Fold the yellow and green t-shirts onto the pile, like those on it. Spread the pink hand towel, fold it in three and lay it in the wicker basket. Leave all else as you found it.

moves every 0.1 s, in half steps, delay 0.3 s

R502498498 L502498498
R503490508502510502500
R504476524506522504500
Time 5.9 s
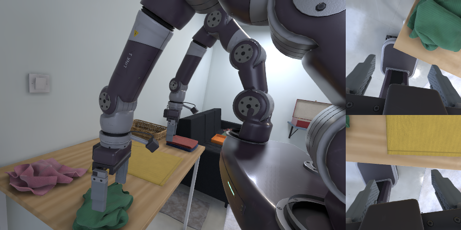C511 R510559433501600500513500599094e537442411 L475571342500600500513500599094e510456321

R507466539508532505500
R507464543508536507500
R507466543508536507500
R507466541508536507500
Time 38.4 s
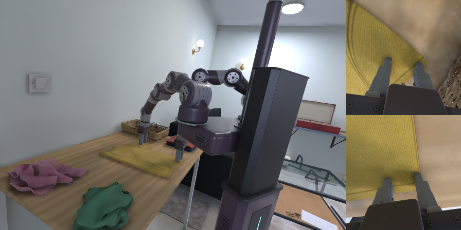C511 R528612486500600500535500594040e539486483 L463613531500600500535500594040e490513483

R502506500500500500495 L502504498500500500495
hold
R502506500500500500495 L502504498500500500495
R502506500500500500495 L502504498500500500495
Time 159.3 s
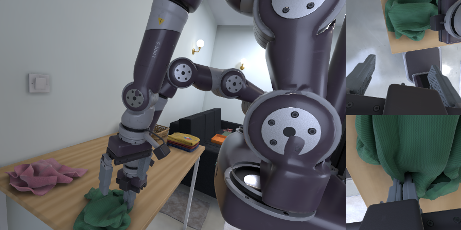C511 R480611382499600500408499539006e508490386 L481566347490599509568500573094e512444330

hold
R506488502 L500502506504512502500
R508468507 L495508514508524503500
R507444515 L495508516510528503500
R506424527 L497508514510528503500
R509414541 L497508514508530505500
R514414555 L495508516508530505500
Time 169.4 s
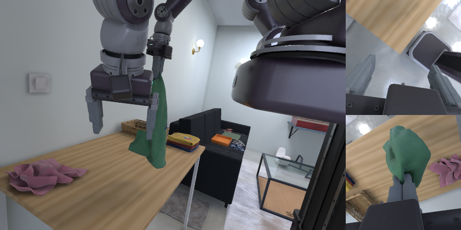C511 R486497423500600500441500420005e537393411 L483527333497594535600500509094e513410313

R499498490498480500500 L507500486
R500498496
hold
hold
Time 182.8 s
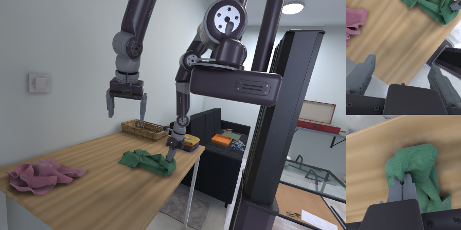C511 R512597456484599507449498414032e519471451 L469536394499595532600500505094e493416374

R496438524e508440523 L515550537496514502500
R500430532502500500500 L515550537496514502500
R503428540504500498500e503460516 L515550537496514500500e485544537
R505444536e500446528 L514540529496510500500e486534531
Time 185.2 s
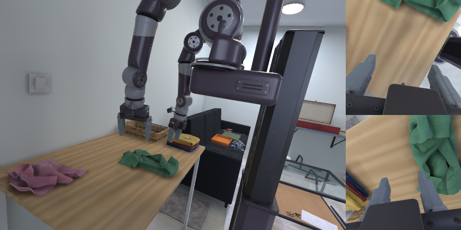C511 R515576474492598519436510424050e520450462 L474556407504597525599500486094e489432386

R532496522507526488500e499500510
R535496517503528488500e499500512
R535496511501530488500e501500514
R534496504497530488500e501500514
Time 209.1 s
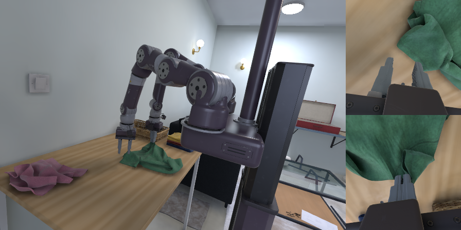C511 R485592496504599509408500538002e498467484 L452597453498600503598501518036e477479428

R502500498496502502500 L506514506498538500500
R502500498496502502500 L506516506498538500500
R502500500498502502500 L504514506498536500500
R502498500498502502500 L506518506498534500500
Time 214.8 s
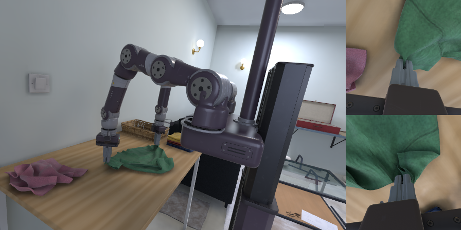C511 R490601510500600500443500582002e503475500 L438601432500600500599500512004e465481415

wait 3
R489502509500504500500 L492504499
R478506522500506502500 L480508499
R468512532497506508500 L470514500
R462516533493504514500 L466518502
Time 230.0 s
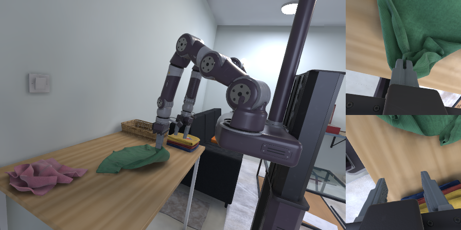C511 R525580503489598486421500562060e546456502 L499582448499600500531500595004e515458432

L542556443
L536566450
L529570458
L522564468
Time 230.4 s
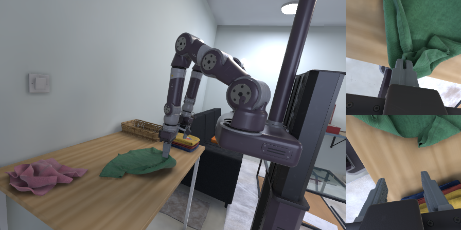C511 R525580503489598486421500562060e546456502 L508590436500600500531500595004e513463432

L513540481
hold
hold
hold
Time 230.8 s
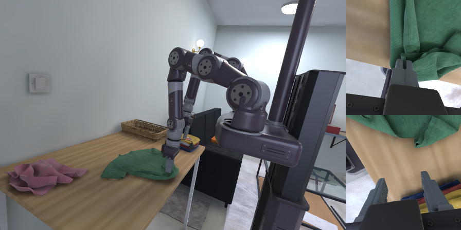C511 R525580503489598486421500562060e546456502 L513602429500600500531500595004e509474434

hold
R493510463504504496500
R483522429506506494500
R478526410508508495500
R476526410508508495500
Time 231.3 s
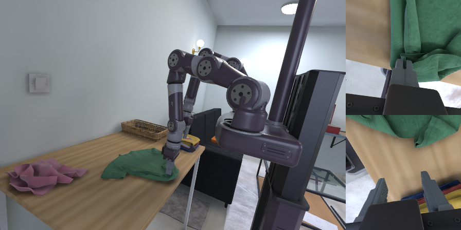C511 R525580503489598486421500562060e546456502 L513603429500600500531500595004e508476434

R478526410506508494500
R480524418504508494500
R488514447
hold
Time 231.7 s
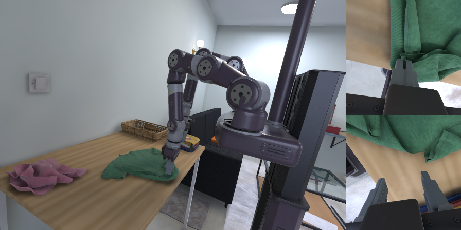C511 R521586485493600493425500566060e537461483 L513603429500600500531500595004e508476434

R500498496500500500500
hold
hold
hold
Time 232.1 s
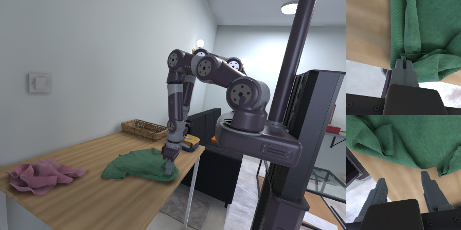C511 R518589476495600495427500568060e534463477 L513603429500600500531500595004e508476434

hold
hold
R502498500
R502498502
hold
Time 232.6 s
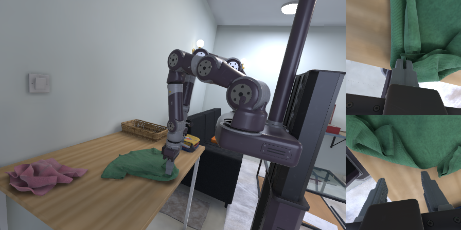C511 R518589476496600495427500568060e533463477 L513603429500600500531500595004e508476434

R502500500
hold
hold
R497522464504508496493
R491546431509516493500
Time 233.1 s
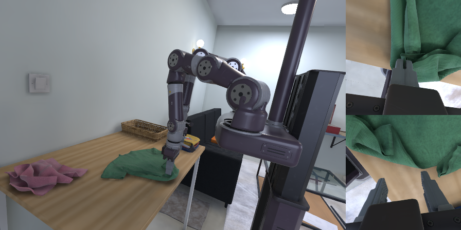C511 R518589477496600495427500568060e533463477 L513603429500600500531500595004e508476434

R491560429509518493497
R492558449504514496500
R496552474500508500500
R501546492500504500500
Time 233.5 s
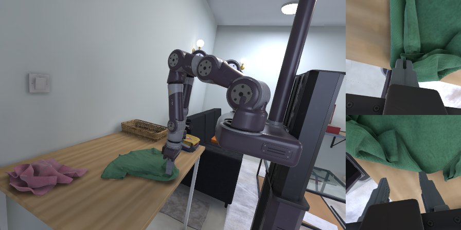C511 R517595468499600499432500573050e527470466 L513603429500600500531500595004e508476434

R502538500
R500530500
R500516498
hold
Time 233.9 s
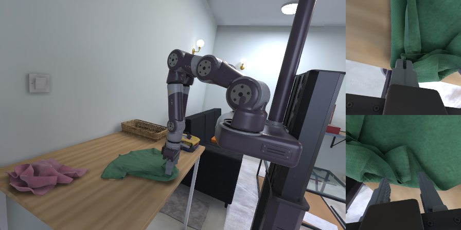C511 R516605463500600500436500577050e525479463 L513603429500600500531500595004e508476434

hold
hold
R502498500500500500493
hold
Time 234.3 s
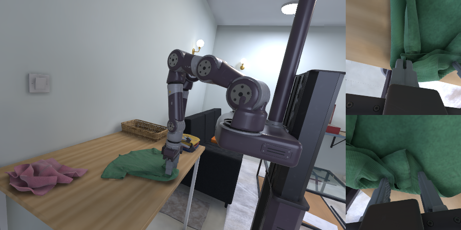C511 R516610463500600500436500577050e525483463 L513603429500600500531500595004e508476434

R502500500500500500493
hold
R502498500500500502493
hold
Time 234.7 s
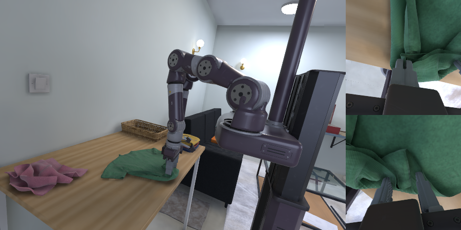C511 R516609463500600500436500577036e525483463 L513603429500600500531500595004e508476434

R502498500500500500493
hold
R502500498500500500493
hold
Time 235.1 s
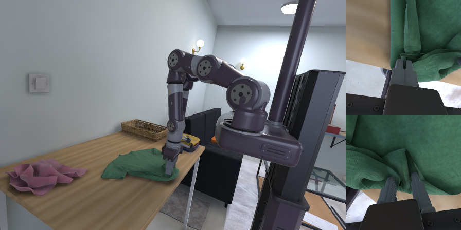C511 R516609463500600500436500577022e525483463 L513603429500600500531500595004e508476434

R502498500500500500494
hold
R504498500500500500497
hold
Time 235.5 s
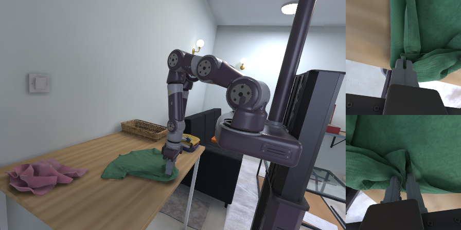C511 R516610463500600500436500577008e525483463 L513603429500600500531500595004e508476434

R502500498500500500497
hold
hold
R502498500500500500504
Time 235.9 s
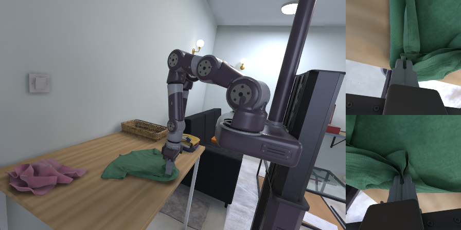C511 R516609463500600500436500577004e525483463 L513603429500600500531500595004e508476434

hold
hold
hold
hold
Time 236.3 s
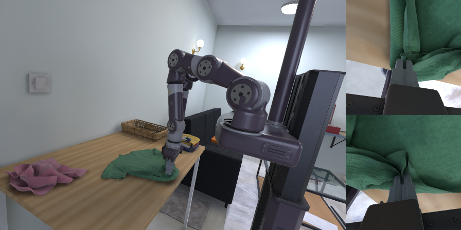C511 R516609463500600500436500577004e524483463 L513603429500600500531500595004e508476434

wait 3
R502484504498500504500 L496488502
R499466508496500506500 L490474505
R497448514493500508500 L481456509
R499436520493500510500 L475444510
R496424524493500510500 L469434510
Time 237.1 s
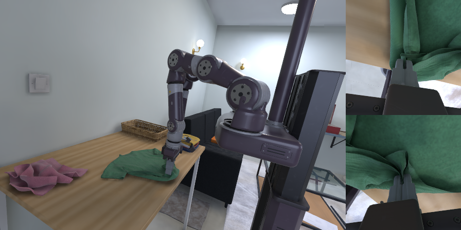C511 R515607464499600499436500577004e527480464 L512601429500600500531500595004e508473434

R494418524496500506500 L467430512
R492420524498500502500 L467432512
R490424521 L469436512
R493430520498500500500 L471438510
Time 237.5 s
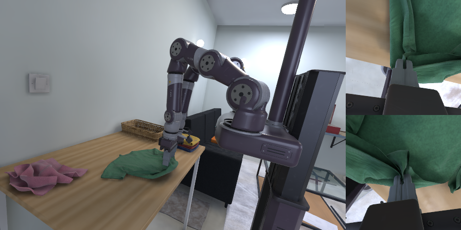C511 R514593468492600494436499577004e534466471 L506590431500600500531500595004e511460428

R495434518 L473440510
R497434520 L473442510
R499436520 L475444508
R499446518 L477452506
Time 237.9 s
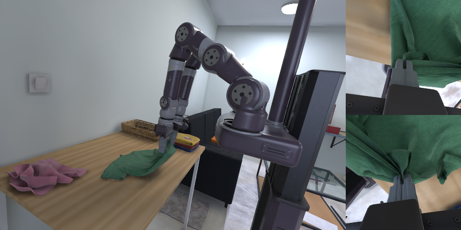C511 R512578472491599493436500577004e536452475 L499576434500600500531500595004e514450422

R499468512 L488472503
hold
hold
hold
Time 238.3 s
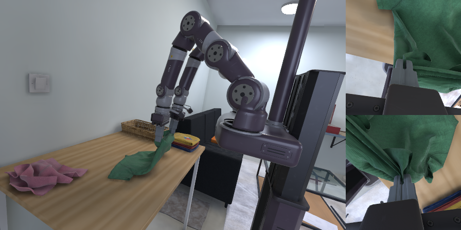C511 R511567476492599493436500577004e541445476 L495566436500600500531500595004e517445418

R502500498502500500500
hold
hold
hold
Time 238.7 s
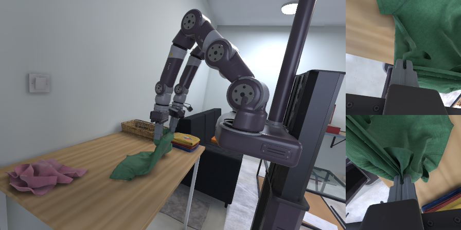C511 R510565476492599493436500577004e542444476 L494565436500600500531500595004e517444418

hold
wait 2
R519514493 L518510497
R535528488500500500500 L534520498
R541536489 L540522497
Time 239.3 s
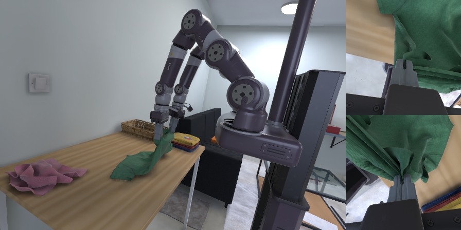C511 R510565476492599493436500577004e542444476 L494565436500600500531500595004e517444418

R541536493 L540520495
R540536495e494526500 L539522493e501506512
R542538495 L539522493e501512518
R547544493 L540524495
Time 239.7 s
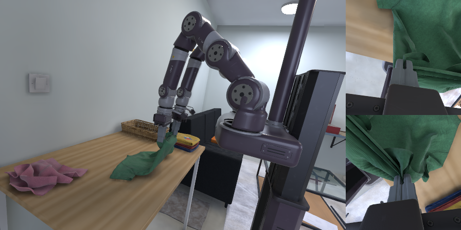C511 R516571474492599493436500577004e540447475 L500569436500600500531500595004e518445421

R543538493 L534518496
R528520496
L506502498
hold
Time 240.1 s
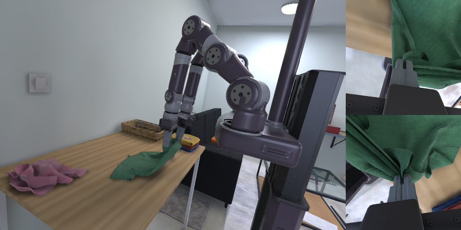C511 R523579473491599493436500577004e544454475 L507573435500600500531500595004e519448425

hold
hold
hold
hold
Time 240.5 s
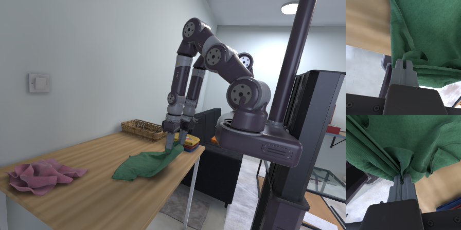C511 R525580473491599493436500577004e545455475 L509574435500600500531500595004e519448425

hold
R502498500502500498540
R504494502502500498540
R504488504500500500540
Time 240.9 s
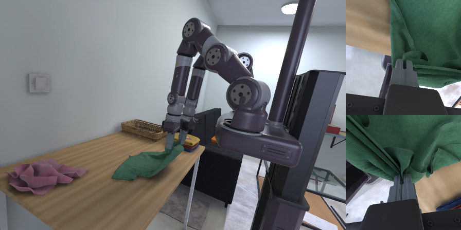C511 R526580473491599493436500577004e545455475 L509574435500600500531500595004e519448425

R506480506500500502533
R509468519498494502500
R510460533498488502500
R508468553498484502500
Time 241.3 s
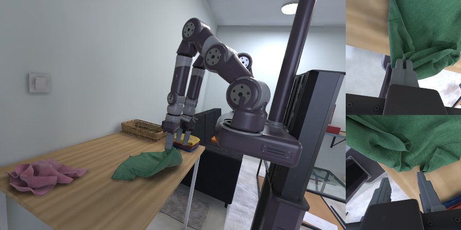C511 R526579474492599493436500577062e545453475 L509574435500600500531500595004e519448425

R508482563498484504500
R507492545498488502500
hold
hold
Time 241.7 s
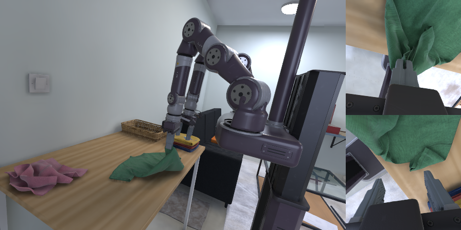C511 R527572482491599491429500571070e547447484 L509574435500600500531500595004e519448425

R502500496
hold
hold
hold
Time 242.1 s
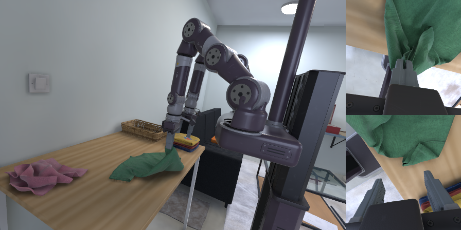C511 R528572486491599490427500568070e547447486 L509574435500600500531500595004e519448425

hold
R495504492496514498493 L502496498
R487508483492528497500 L502492498
R483512481490534495493 L500490498
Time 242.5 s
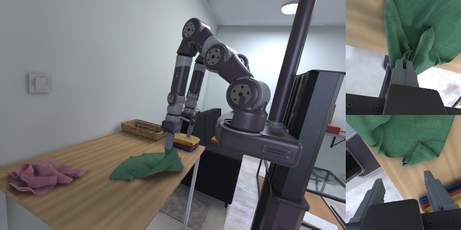C511 R528572486491599490427500568070e547447486 L509574435500600500531500595004e519448425

R485512481490532495500 L500490498
R485512481490532495500 L502490498
R483510483490532497500 L502490498
R485510483490534495500 L502490498
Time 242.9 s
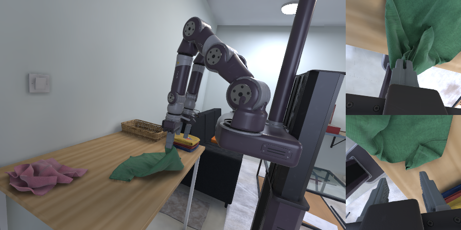C511 R525574483491599486441506580056e543449486 L509573435500600500531500595004e520447425

R485510481490534495500 L502490500
R485512481490532495500 L502492500
R483512483490532497500 L502492498
R483510483490532497500 L502490498
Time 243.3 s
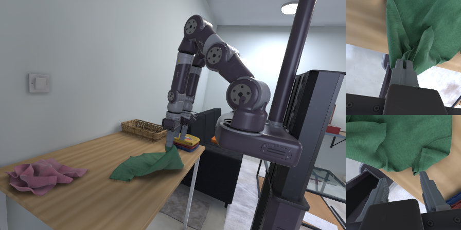C511 R522577480491598482462514591056e539452486 L509571435500600500531500595004e521445424

R485510481490532495500 L502490498
R483510481490532495500 L502490500
R483512483490534495500 L502490500
R483512483490534495500 L502490498
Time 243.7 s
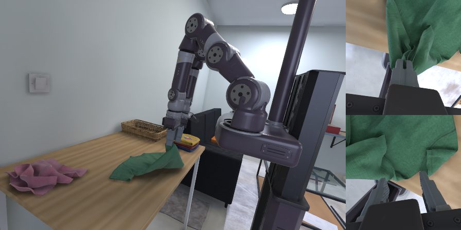C511 R518579476490597477485521597056e537456485 L509570435500600500531500595004e522444423

R485512483490532495500 L502492498
R483510483490532497500 L500490498
R483510483490532497500 L500490500
R485510481490532495500 L502490500
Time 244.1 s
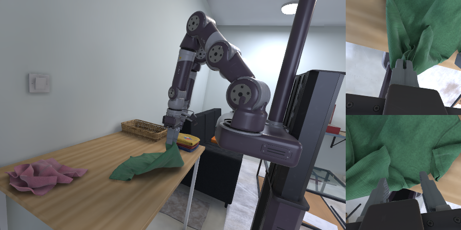C511 R514582472488596473509528596056e534459484 L509568435500600500531500595004e523443422

R483510483490532495500 L502490498
R483512483490534495500 L502490498
R485510485490532497500 L502492498
R491506489494520500500
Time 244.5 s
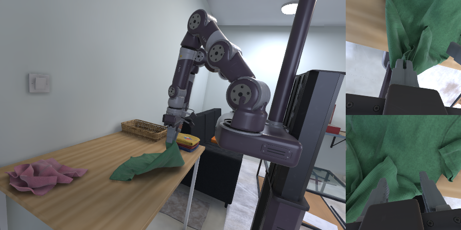C511 R511585469484594470532534589056e532462483 L509566435500600500531500595004e524441421

hold
hold
hold
hold
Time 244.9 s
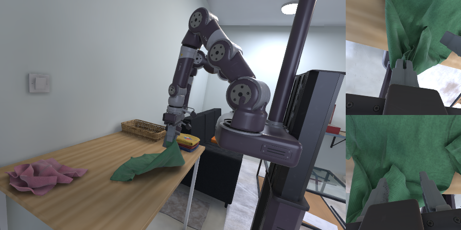C511 R508587466481593468548537579056e531465482 L509565435500600500531500595004e524441421

hold
R489510491498498494500
R475522484499496488500
R467528480499496486500
R465528479499498486500
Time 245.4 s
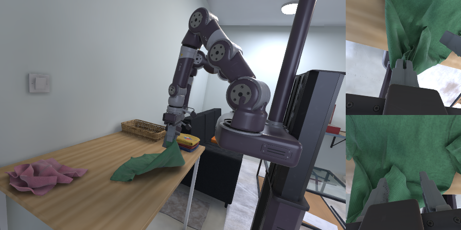C511 R508587466481593468548537579056e531465482 L509565435500600500531500595004e524441421

R467526480499498486500
R471528482499496488500
R483532479499496488500
R496536476501498490500
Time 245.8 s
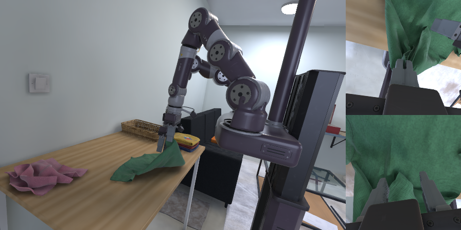C511 R500594462493594467550532581056e525473478 L508565435500600500531500595004e524441421

R502538474501498490500
R506538474501498492500
R514526479498498494500
R521514481
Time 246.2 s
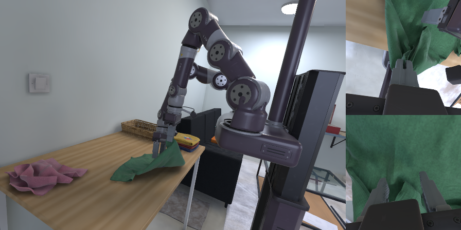C511 R498602457502594467550528582056e522482474 L509565435500600500531500595004e524441421

R525508486
R527508488
R519504491
hold
